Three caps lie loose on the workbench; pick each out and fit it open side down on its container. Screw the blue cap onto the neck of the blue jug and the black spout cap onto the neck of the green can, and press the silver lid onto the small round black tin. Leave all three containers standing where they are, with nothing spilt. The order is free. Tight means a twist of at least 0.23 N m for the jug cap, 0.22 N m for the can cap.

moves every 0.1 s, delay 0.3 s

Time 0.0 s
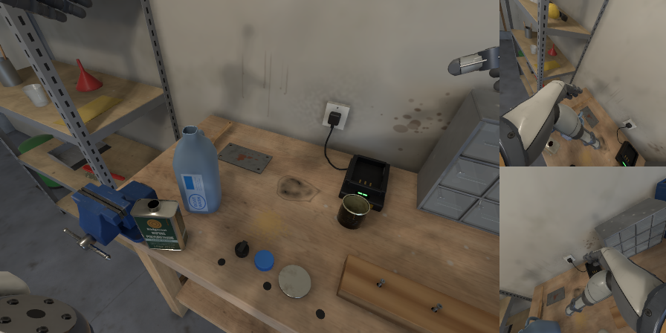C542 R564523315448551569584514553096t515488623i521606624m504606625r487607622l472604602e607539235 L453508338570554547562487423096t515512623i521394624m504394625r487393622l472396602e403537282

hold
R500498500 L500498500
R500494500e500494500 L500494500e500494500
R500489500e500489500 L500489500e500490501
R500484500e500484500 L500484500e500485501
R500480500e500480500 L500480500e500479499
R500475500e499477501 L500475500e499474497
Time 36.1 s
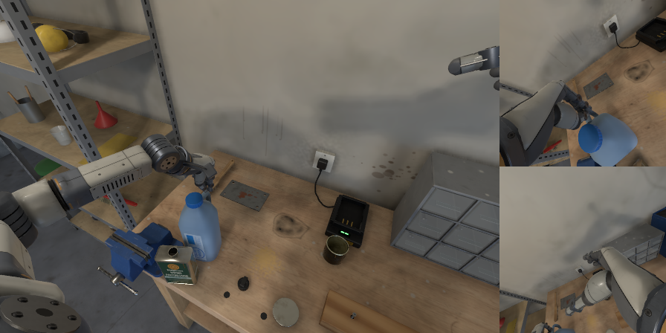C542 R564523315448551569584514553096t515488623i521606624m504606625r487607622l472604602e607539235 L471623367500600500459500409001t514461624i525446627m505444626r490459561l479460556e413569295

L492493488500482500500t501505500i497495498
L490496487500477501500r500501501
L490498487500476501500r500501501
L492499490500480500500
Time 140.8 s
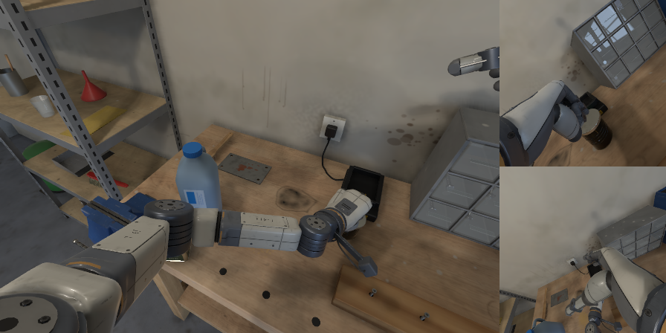C542 R564523315448551569584514553096t515488623i521606624m504606625r487607622l472604602e607540235 L570627340542582539439557445000t521456580i517452624m506457575r490460566l478461559e467591307

L500508502
L500503505
L499500506
L499499506
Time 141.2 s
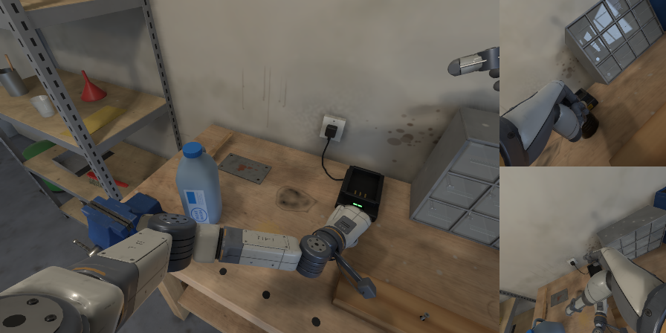C542 R564523315448551569584514553096t515488623i521606624m504606625r487607622l472604602e607540235 L570634337542582539439557445000t521456580i517452624m506457575r490460566l478461559e468593305

L500500505
L500500503
L500499499
L500496497
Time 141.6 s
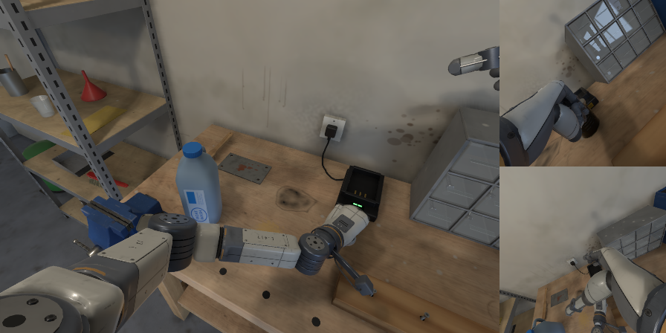C542 R564523315448551569584514553096t515488623i521606624m504606625r487607622l472604602e607540235 L570634340542582539439557445000t521456580i517452624m506457575r490460566l478461559e468593305

L500489499
L500481505
L501475515
L501473524
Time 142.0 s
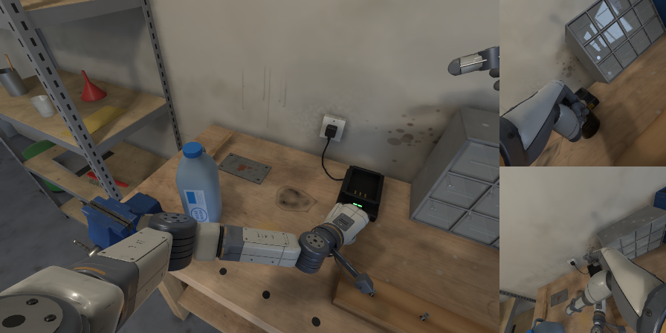C542 R564523315448551569584514553096t515488623i521606624m504606625r487607622l472604602e607540235 L570632340542582539439557445000t521456580i517452624m506457575r490460566l478461559e467592306

L501477524
L500484518
L500491510e501490506
L500497504
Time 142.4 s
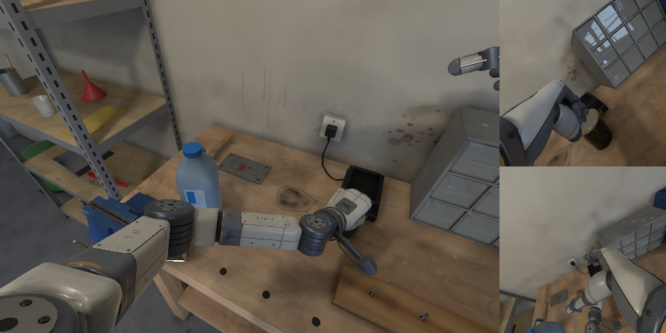C542 R564523315448551569584514553096t515488623i521606624m504606625r487607622l472604602e607540235 L570622347542582539439557445000t521456580i517452624m506457575r490460566l478461559e467585311

hold
hold
hold
hold
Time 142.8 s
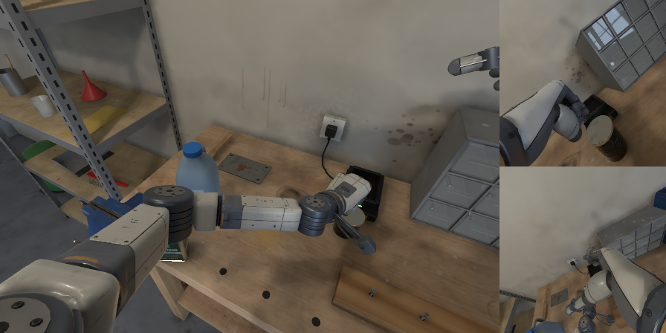C542 R564523315448551569584514553096t515488623i521606624m504606625r487607622l472604602e607540235 L570619351542582539439557445000t521456580i517452624m506457575r490460566l478461559e467583312

hold
L499506500
L498513500
L497520499
L497524499
L498520499
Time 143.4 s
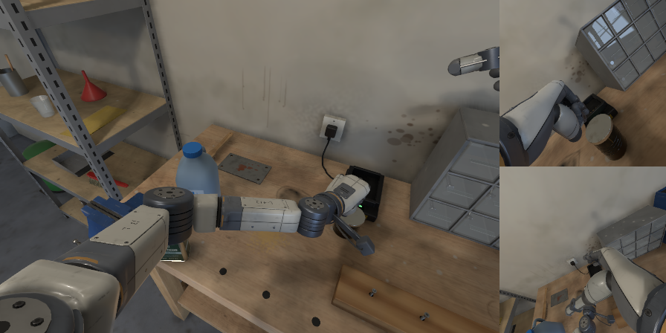C542 R564523315448551569584514553096t515488623i521606624m504606625r487607622l472604602e607540235 L570622351542582539439557445000t521456580i517452624m506457575r490460566l478461559e467584311

L499515500
L500511500
L500510499
L499511499
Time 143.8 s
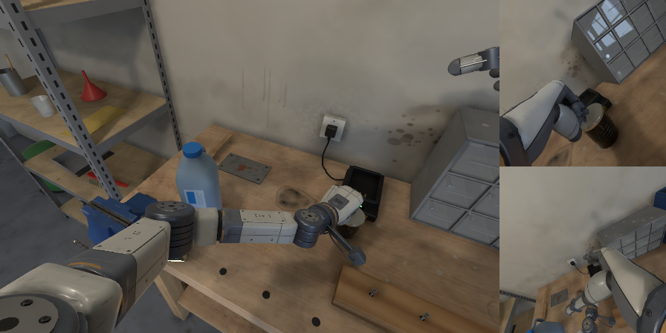C542 R564523315448551569584514553096t515488623i521606624m504606625r487607622l472604602e607540235 L569631350542582539439557445000t521456580i517452625m506457575r490460566l478461559e467589308

L500514500
L500517500
L500519500
Li500502499
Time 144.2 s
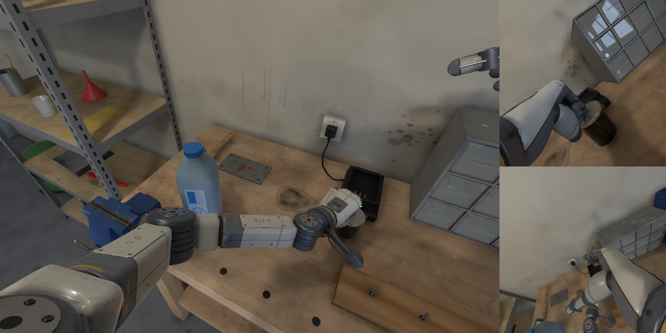C542 R564523315448551569584514553096t515488623i521606624m504606625r487607622l472604602e608540236 L569632351543581539440559446000t521456580i517451625m506457575r490460566l478461559e468591307

L500519501498500502500
hold
Li500501500
Li500500501
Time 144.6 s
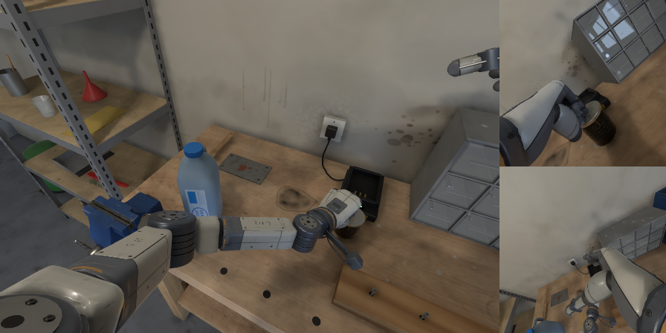C542 R564523315448551569584513553096t515488623i521606624m504606625r487607622l472604602e608540236 L569632351545580540440560446000t521456580i517450625m506457575r490460566l478461559e468592307

Li500502500
Li501506498
Li501507498
L500515502i501506498e504499501
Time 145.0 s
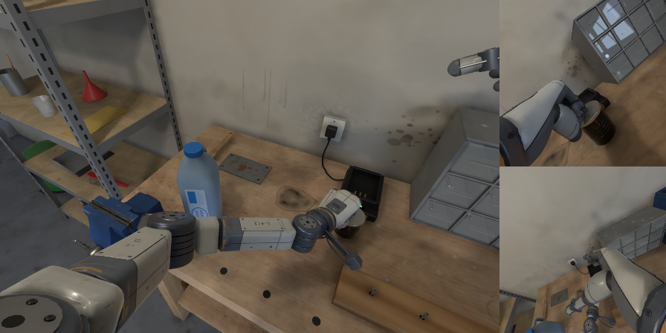C542 R564523315448551569584513553096t515488623i521606624m504606625r487607622l472604602e608540236 L569632351545580540440560446000t521456580i517448626m506457575r490460566l478461559e468592307

L500511501i501507498
L500505501i501507497
L499498500i501507498
L501485501
L503473501i501504499
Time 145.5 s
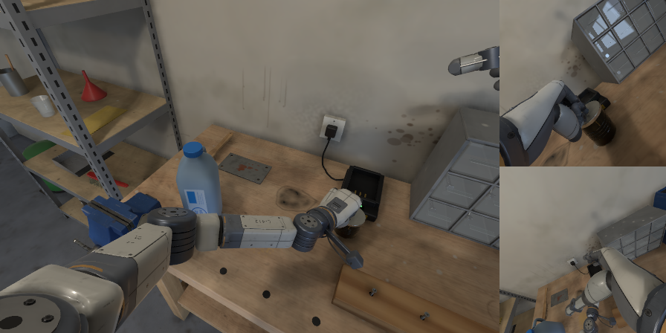C542 R564523315448551569584514553096t515488623i521606624m504606625r487607622l472604602e607540236 L569631351544581539440559446000t521456580i517450625m506457575r490460566l478461559e468590308

L503471500i500499501
L502478500i499497501
L502488500
hold
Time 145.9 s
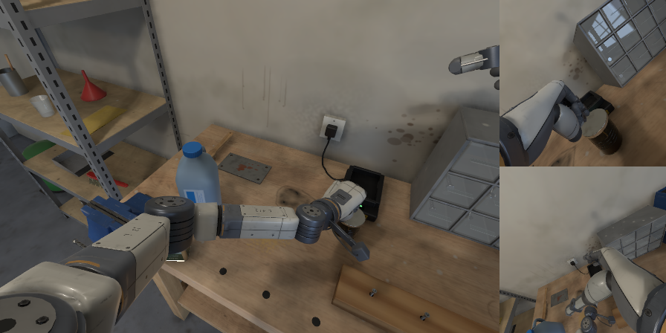C542 R564522315448551569584514553096t515488623i521606624m504606625r487607622l472604602e607539236 L570622350543582538439557445000t521456580i518455624m506457575r490460566l478461559e467585311

hold
L500500500
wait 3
L500500500501500499500
L500500500502500498500
L499500500503500497500e498503498
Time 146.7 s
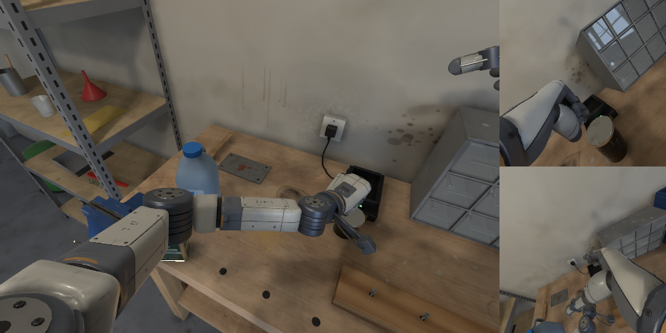C542 R564523315448551569584514553096t515488623i521606624m504606625r487607622l472604602e607539235 L570619350543582539439558445000t521456580i518454624m506457575r490460566l478461559e467584312

L499500500503500497500
L500501499502500497500
L500501499502500497500
hold
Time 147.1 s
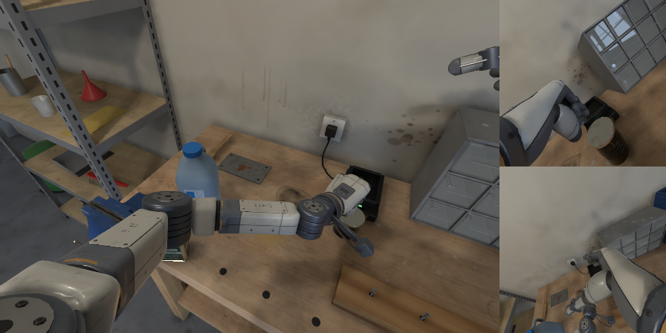C542 R564523315448551569584514553096t515488623i521606624m504606625r487607622l472604602e607540235 L570619350546578542442562448000t521456580i518454624m506457575r490460566l478461559e466585311

hold
hold
L498496499
L496491496
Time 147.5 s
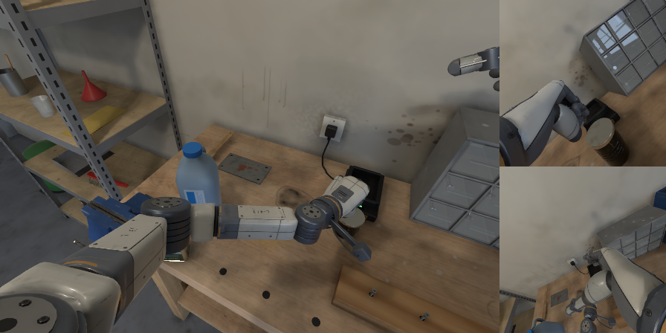C542 R564523315448551569584514553096t515488623i521606624m504606625r487607622l472604602e607540235 L570619350548577543443564449000t521456580i518454624m506457575r490460566l478461559e466587310

L493485493
L490480489
L486473486
L485470485
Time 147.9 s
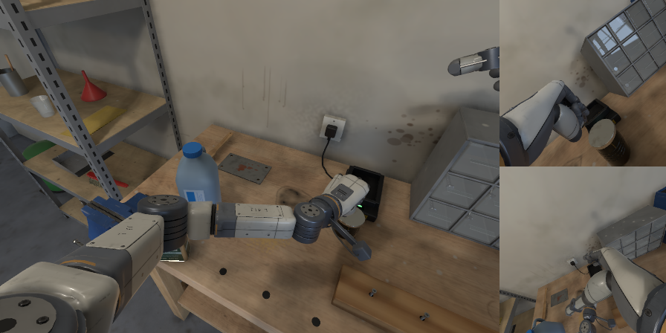C542 R564523315448551569584514553096t515488623i521606624m504606625r487607622l472604602e607540235 L568614348548577543443564449000t521456580i518454624m506457575r490460566l478461559e463586311

L487472486
L489477488e490487506
L492483491
L495490495
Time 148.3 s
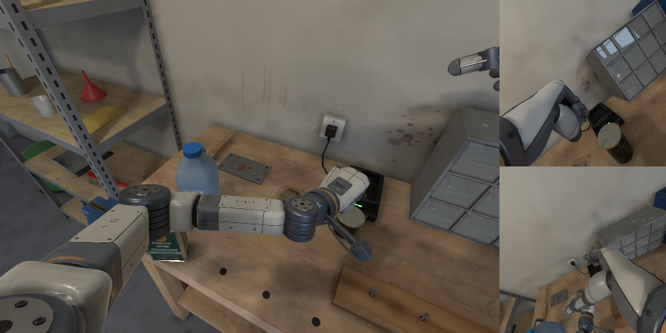C542 R564523315448551569584514553096t515488623i521606624m504606625r487607622l472604602e607540235 L562603342548577543443564449000t521456580i518454624m506457575r490460566l478461559e456581313

L498495498
hold
hold
L500500500i500498501
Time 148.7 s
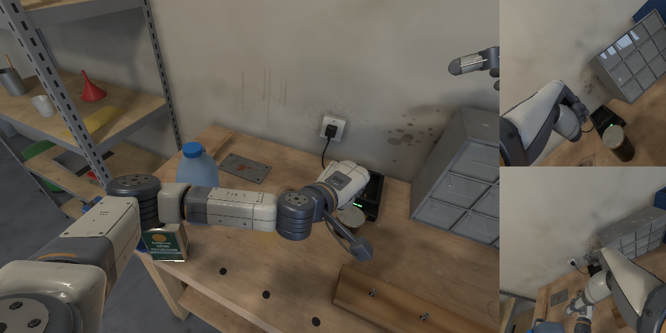C542 R564523315448551569584514553096t515488623i521606624m504606625r487607622l472604602e607540235 L560598339548577543443564449000t521456580i518454624m506457575r490460566l478461559e454578314

Lt500500507i499490503m500500504r500500501
Lt499507527i499472505m499497520r500502513l501502506
Lt496530542i501454502m498476541r499493537l500499527
Lt495553534i503455498m498445544r498456553l497475546
Li503471497m499448529r498439541l493445539
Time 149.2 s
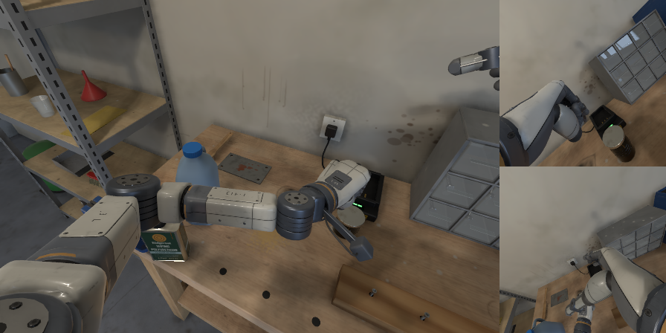C542 R564523315448551569584514553096t515488623i521606624m504606625r487607622l472604602e607540235 L560598339548577543443564449000t521456584i517448626m506457577r490460567l478461560e454578314

Lt498528501i503481496m500463509r499448517l494437514
Lt499511498i502489497m500483500r500477501l498462498
Lr500487498l500482493
hold
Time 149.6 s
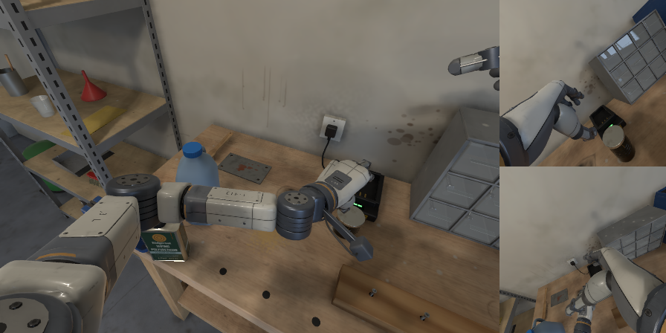C542 R564523315448551569584514553096t515488623i521606624m504606625r487607622l472604602e607540235 L560598339548577543443564449091t516507624i520401626m504402626r488406624l472413609e454578314

hold
hold
hold
hold
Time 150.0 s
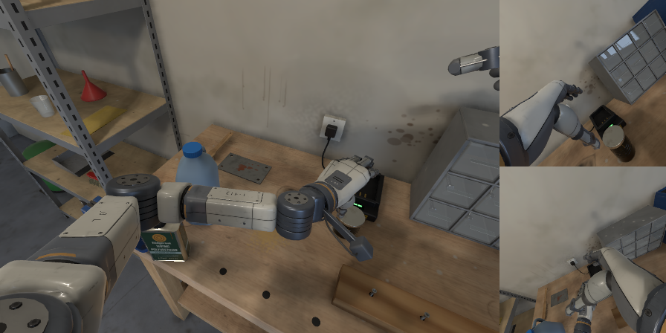C542 R564523315448551569584514553096t515488623i521606624m504606625r487607622l472604602e607540235 L560598339548577543443564449096t515512623i521394624m504394625r488394622l472397603e454578314

hold
hold
hold
hold
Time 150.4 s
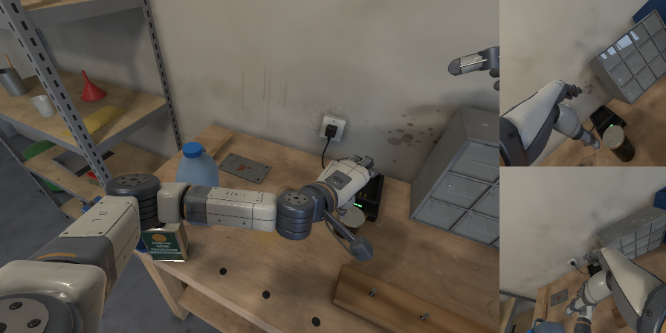C542 R564523315448551569584514553096t515488623i521606624m504606625r487607622l472604602e607540235 L560598339548577543443564449096t515512623i521394624m504394625r488393622l472397603e454578314

hold
hold
hold
hold
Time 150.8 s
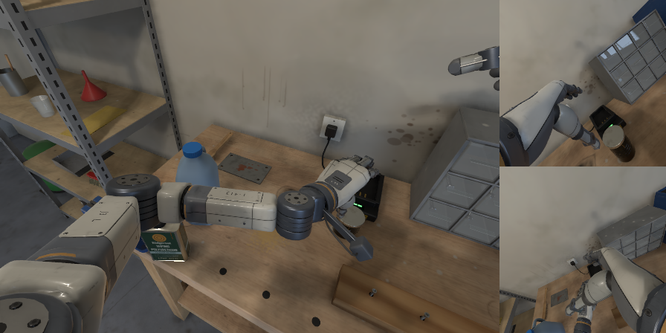C542 R564523315448551569584514553096t515488623i521606624m504606625r487607622l472604602e607540235 L560598339548577543443564449096t515512623i521394624m504394625r488393622l472397603e454578314

done
